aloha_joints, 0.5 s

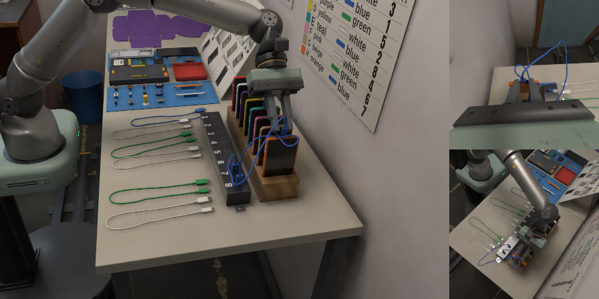R joints 19 37 2 69 -49 67 -92, 627 -348 178, 1 -72 -70, -100 -3 2, 19. Torso joints 361. Base. Camera 338 -1004 621, 20 79 -59, 97 -22 4
[0.331, 0.641, 0.034, 1.200, -0.858, 1.162, -1.614, 0.17, 0.361, 0.000, 0.000, 0.000]

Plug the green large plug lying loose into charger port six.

[0.308, 0.605, 0.042, 1.185, -0.845, 1.217, -1.633, 0.17, 0.361, 0.000, 0.000, 0.000]
